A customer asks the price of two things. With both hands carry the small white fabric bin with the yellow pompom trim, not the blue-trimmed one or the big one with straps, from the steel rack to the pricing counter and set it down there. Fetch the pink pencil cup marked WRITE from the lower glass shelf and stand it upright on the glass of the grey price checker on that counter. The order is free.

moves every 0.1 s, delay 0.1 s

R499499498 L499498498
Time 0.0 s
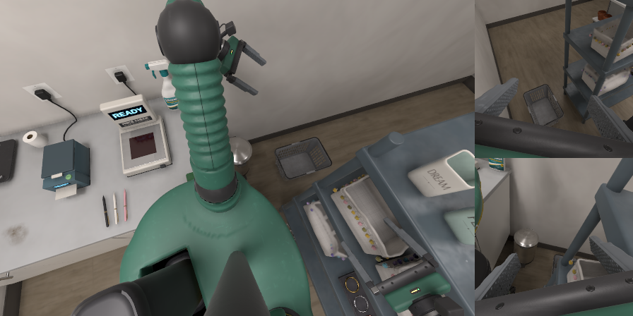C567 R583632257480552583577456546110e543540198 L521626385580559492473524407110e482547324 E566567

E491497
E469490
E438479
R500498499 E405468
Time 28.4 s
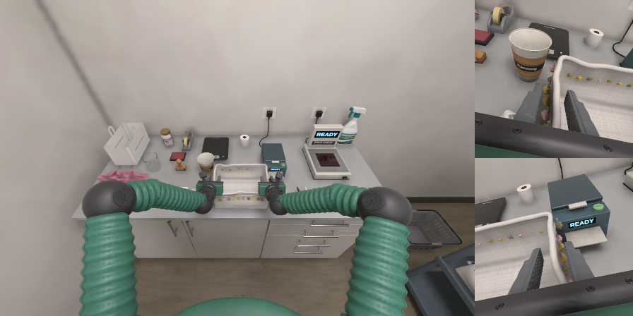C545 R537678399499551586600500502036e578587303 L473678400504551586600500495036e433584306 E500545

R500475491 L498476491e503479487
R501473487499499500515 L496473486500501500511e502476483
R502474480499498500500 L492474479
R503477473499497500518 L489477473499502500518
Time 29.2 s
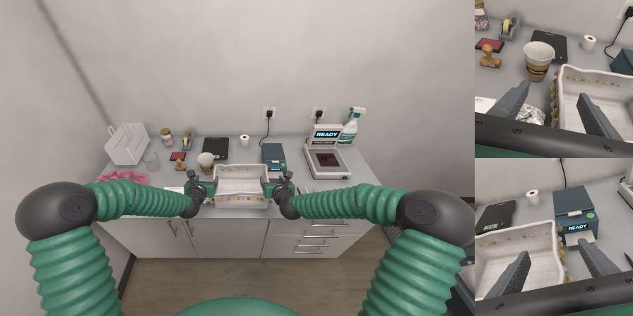C545 R538661383494553584600500507083e580567287 L466661384507553584600500491083e429564288 E500545

R506488464498496499500 L485488463498503500500
R505490470498496500505 L487490470498503500505
R503493479 L491493479
R502495487499499500500 L494495486
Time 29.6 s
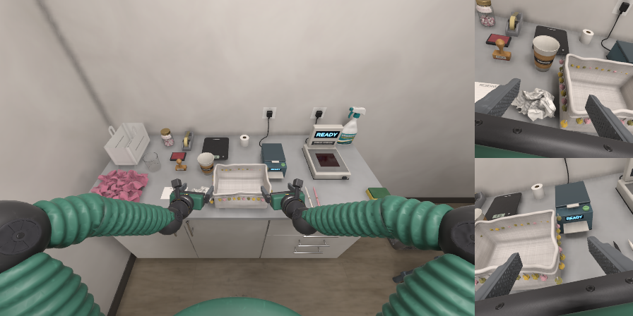C544 R541656369490555583599500512104e580558274 L460656369511555583599500487104e427555275 E500545

R501497494 L497497493500501500500
L499498498
hold
R500499499
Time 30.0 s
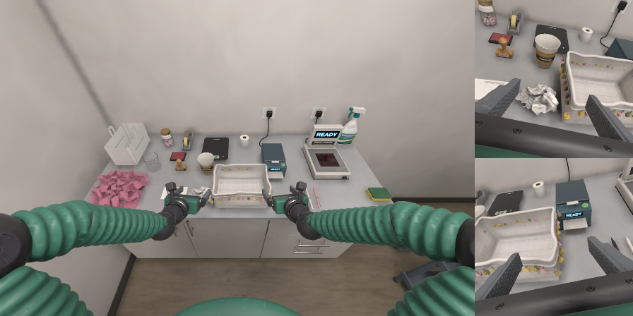C545 R541655365489556582599500513104e580556270 L458655365512556582599500486104e427553271 E500545

hold
B500500499
B499498495
B498496490
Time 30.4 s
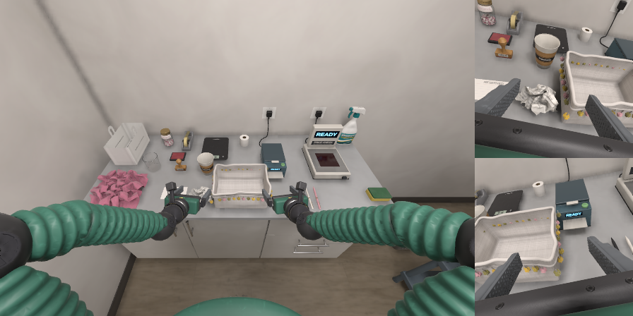C545 R541655365489556582599500513104e580556271 L458655365512556582599500486104e427553270 E500545

B498493485
B497491479
B496489473
B495487468
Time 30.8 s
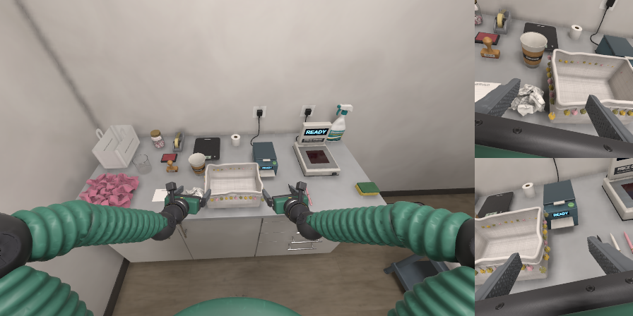C545 R542655365489556582599500513104e580556271 L459656365512556582599500486104e427553270 E500545

B494484464
B493482459
B493481454
B492479449
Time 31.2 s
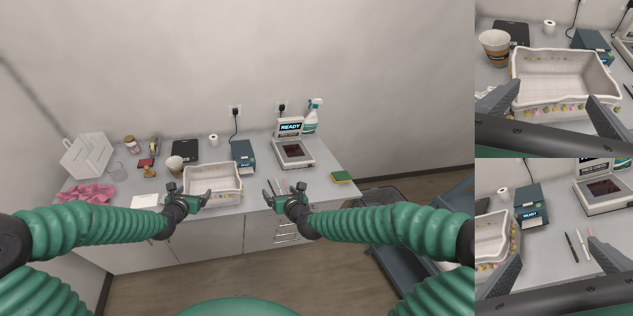C545 R542655365489556582599500513104e579556272 L459656365512556582599500486104e426553269 E500545

B491477445
B490475441
B489474437
B488472434
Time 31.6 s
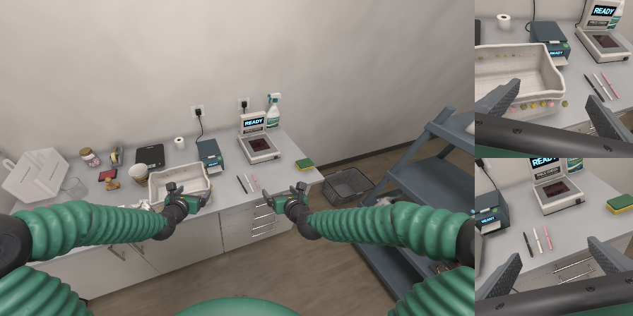C545 R542655365489556582599500513104e578556272 L458656365512556582599500486104e425553269 E500545

B488471430
B487470427
B486469425
B486468422
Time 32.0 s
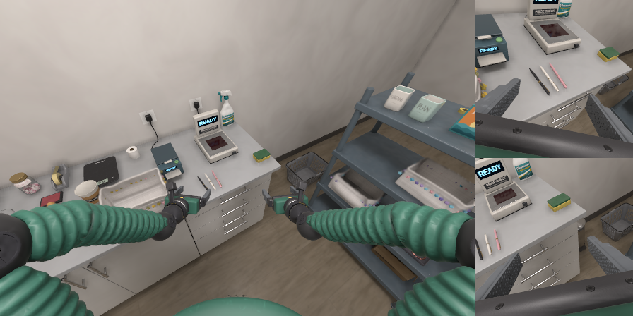C545 R541656365489556582599500513104e577556273 L458656365512556582599500486104e424553268 E500545

B486467420
B486466419
B485465417
B485465416
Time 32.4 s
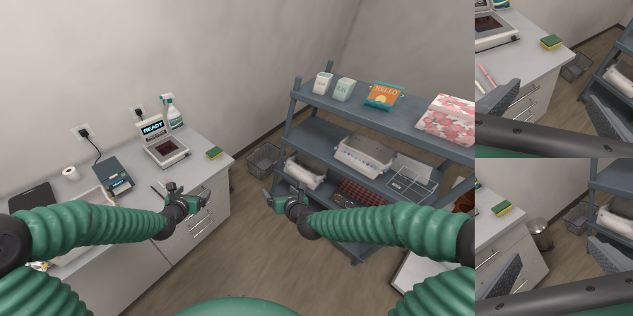C545 R541655365489556582599500513104e577556273 L458656365512556582599500486104e424553268 E500545

B485465415
B485465415
B485465415
B485465415
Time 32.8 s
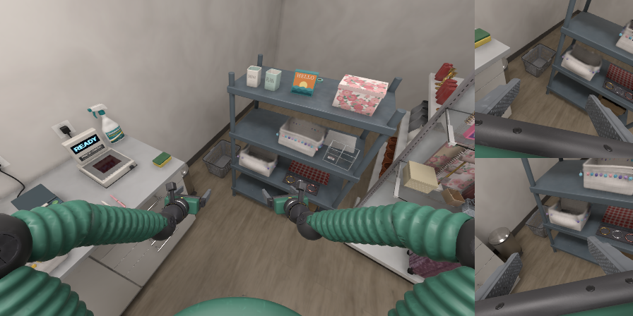C545 R541656365489556582599500513104e576556273 L458656365512556582599500486104e423553268 E500545

B485465416
B485466418
B485467419
B485467420
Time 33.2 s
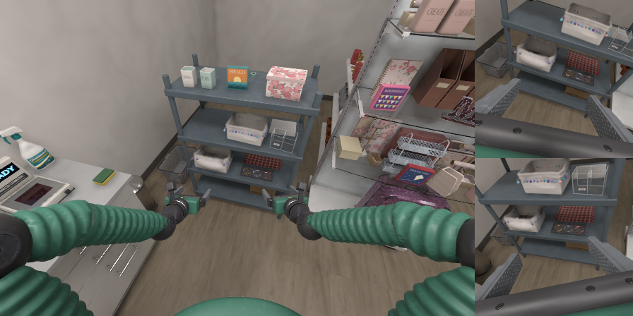C545 R541656365489556582599500513104e576556273 L458656365512556582599500486104e423553268 E500545

B486467422
B487469425
B487470427
B488471430
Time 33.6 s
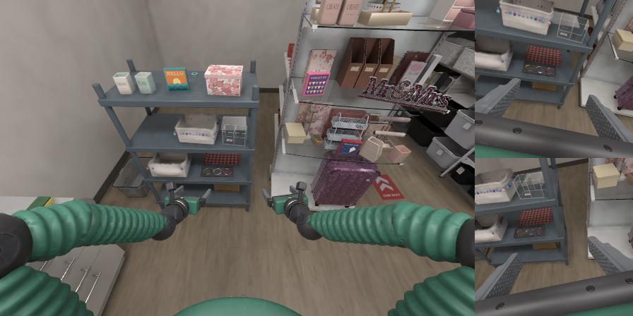C545 R541656365489556582599500513104e576556273 L458655365512556582599500486104e423553269 E500545

B489472434
B489474437
B490476441
B491477445
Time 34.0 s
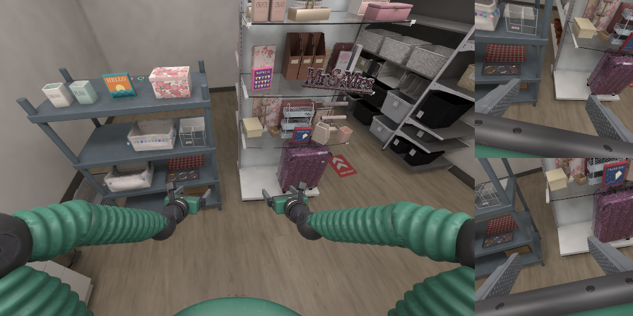C545 R541656365489556582599500513104e577556272 L458655365512556582599500486104e424553269 E500545

B491479450
B492481454
B494483459
B494484464
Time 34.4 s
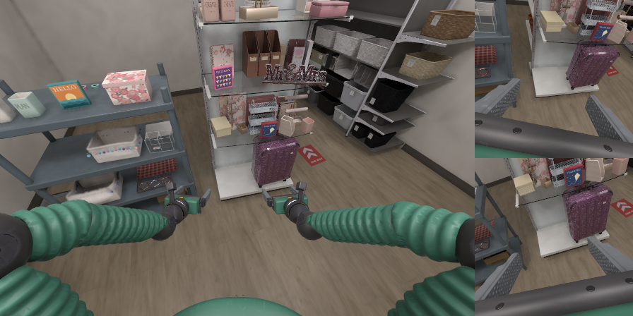C545 R541655365489556582599500513104e577556272 L458655365512556582599500486104e424553270 E500545

B495486468
B496489473
B497492479
B497494485
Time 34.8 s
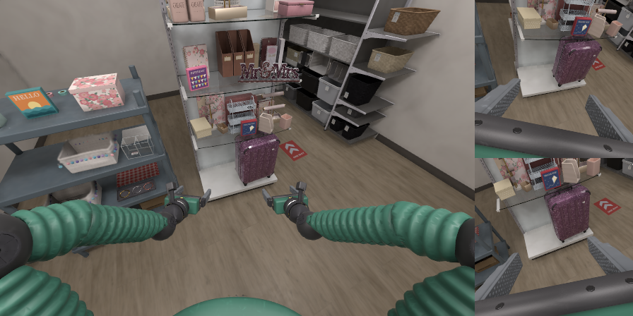C545 R541656365489556582599500513104e578556271 L458655365512556582599500486104e425553270 E500545

B498495490
B499498495
hold
hold
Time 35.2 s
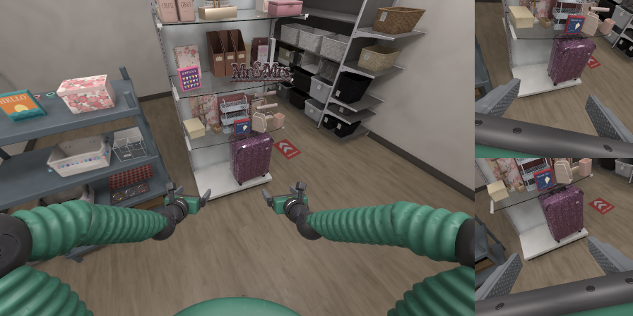C545 R541655365489556582599500513104e579556271 L458655365512556582599500486104e426553271 E500545

hold
B501499500
B503496501
B505491503
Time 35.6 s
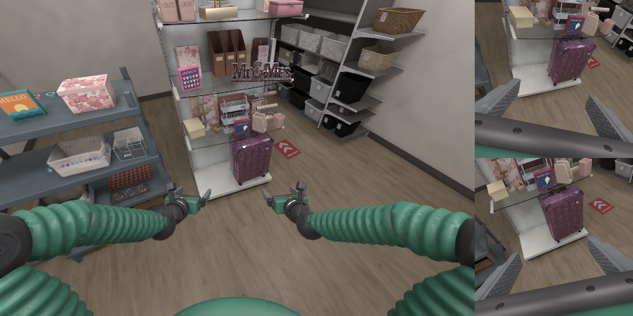C544 R542655365489556582599500513104e580556271 L458655366512556582599500486104e427553271 E500545

B507487505
B510483507
B513480508
B515476509
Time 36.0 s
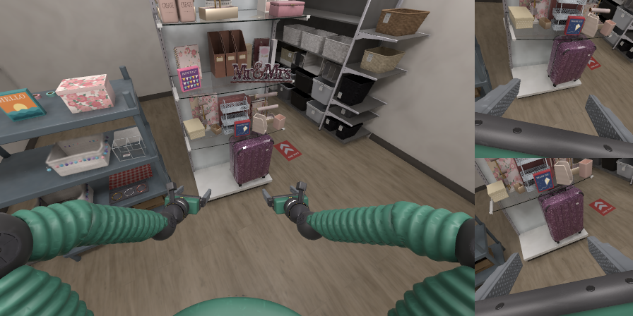C544 R542655365489556582599499513104e580556270 L459655366512556582599500486104e427553271 E500545

B517472511
B520469512
B522466513
B524462514
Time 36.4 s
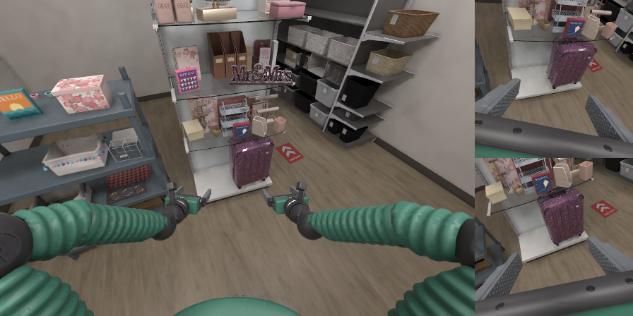C544 R542655365489556582599500513104e579557269 L459655366512556582599500486104e426553270 E500545

B526459516
B528456517
B529453518
B531450519
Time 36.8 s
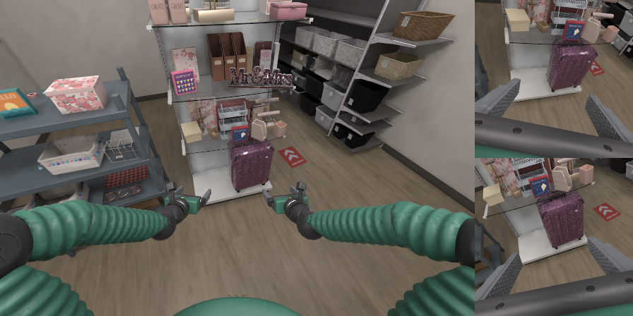C544 R542655365489556582599500513104e579556269 L459655366512556582599500486104e425553270 E500545

B533448520
B534446520
B535445521
B537443522
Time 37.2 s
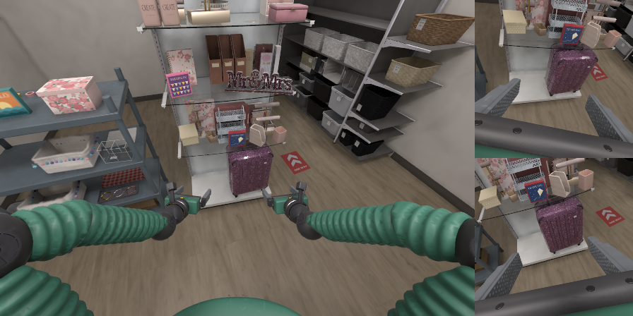C545 R542655365489556582599500513104e578556268 L458655366512556582599500486104e424553269 E500545

B538441523
B538440523
B539439523
B540438524
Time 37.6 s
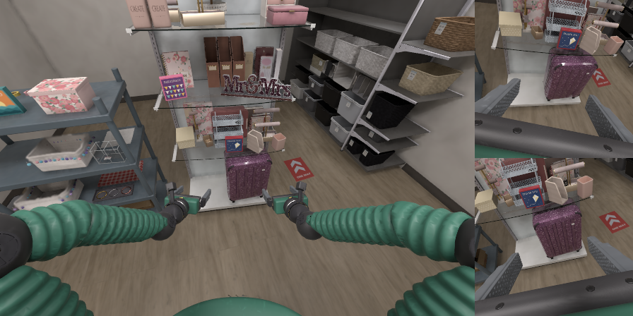C545 R541655365489556582599500513104e577556268 L458655365512556582599500486104e424553269 E500545

B540438524
B540438524
B540438524
B539438524
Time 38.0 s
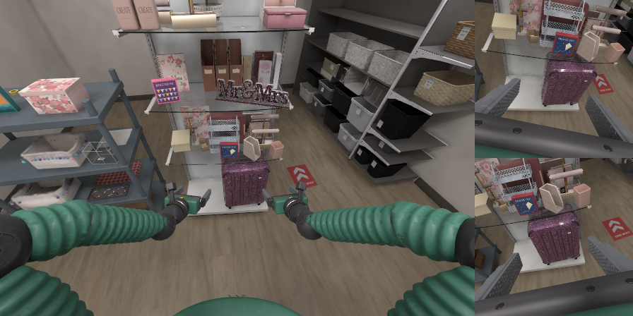C545 R541655365489556582599500513104e577556268 L458655365512556582599500486104e423553269 E500545

B539438524
B539439523
B538440523
B537442522
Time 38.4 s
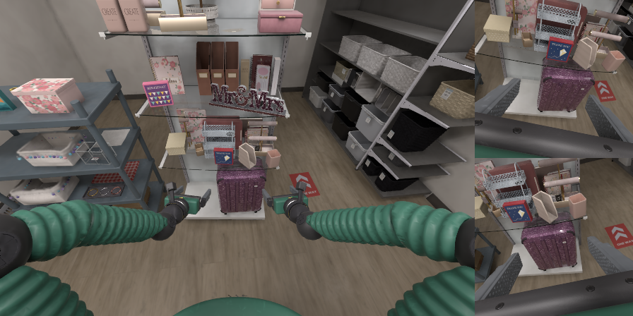C545 R541655365489556582599500513104e577556268 L458655365512556582599500486104e423553269 E500545

B536443522
B535445521
B534447520
B533449519
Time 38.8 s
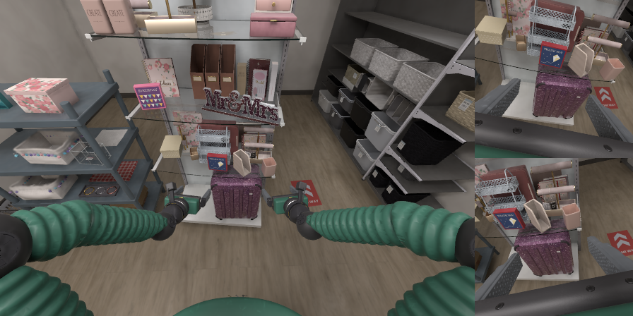C545 R541655365489556582599500513104e577556268 L458655365512556582599500486104e423553269 E500545

B531452519
B529454518
B527457516
B525460515
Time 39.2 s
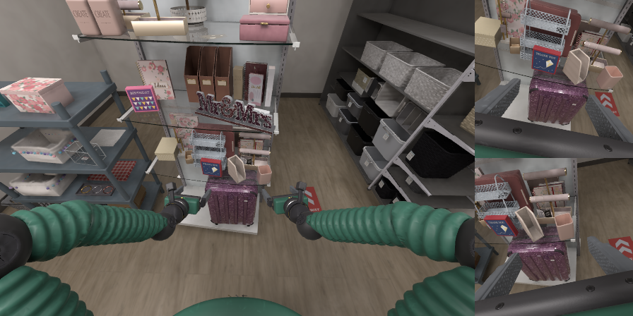C545 R541656365489556582599500513104e577556268 L458655365512556582599500486104e424553269 E500545

B523463514
B521466513
B519470512
B517474510
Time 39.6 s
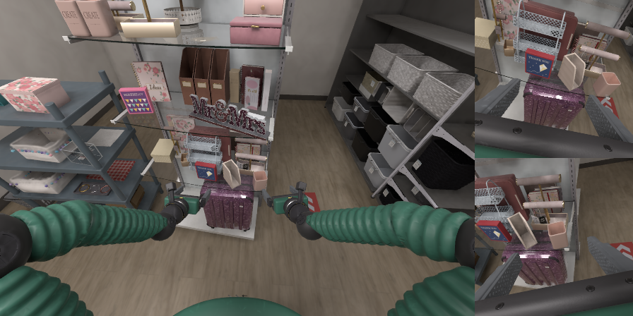C545 R541656365489556582599500513104e577556269 L458655365512556582599500486104e424553269 E500545

B514477509
B512481507
B509485506
B507489504
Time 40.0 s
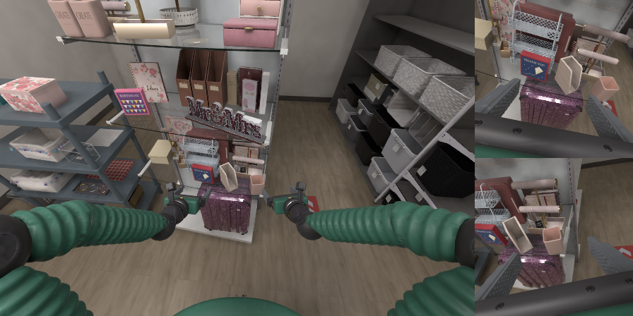C545 R541656365489556582599500513104e578556269 L458655365512556582599500486104e425553270 E500545

B504493503
hold
hold
hold
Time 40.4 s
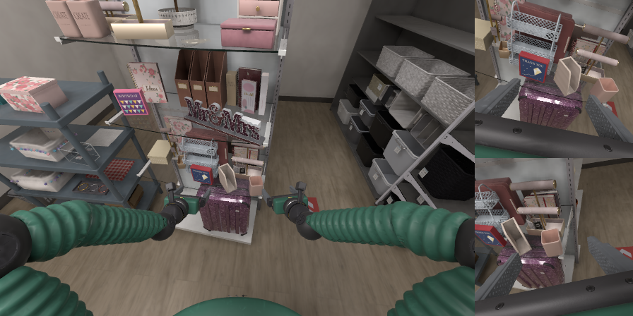C545 R541656365489556582599500513104e578556270 L457655365512556582599500486104e425553270 E500545

hold
hold
hold
hold
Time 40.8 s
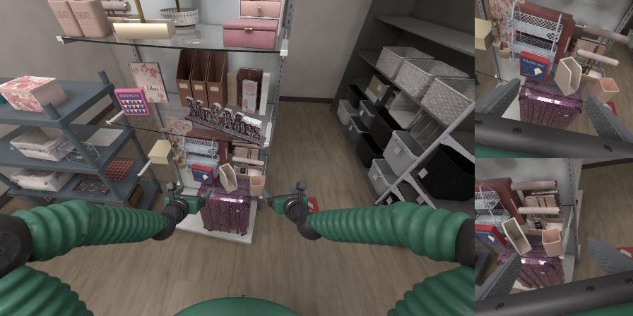C545 R541655365489556582599500513104e580556270 L458655365512556582599500486104e427553270 E500545

hold
hold
R499502502
R498507505
R496515510
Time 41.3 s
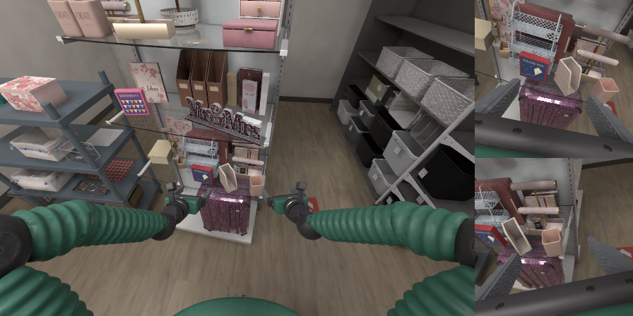C545 R541656366489556582599500513104e580557271 L458655365512556582599500486104e427553271 E500545

R494522515500501500500
R492529520
R491534523
R490538524500501500500
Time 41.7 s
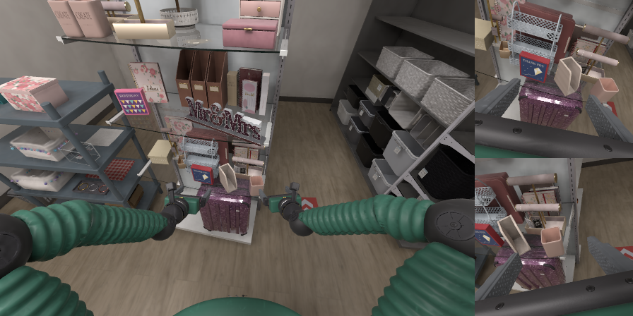C545 R539665372490556582599500513104e583566283 L458655365512556582599500486104e427553271 E500545

R490539525
R490538525500501500500
R490537525500501500500
R490537525
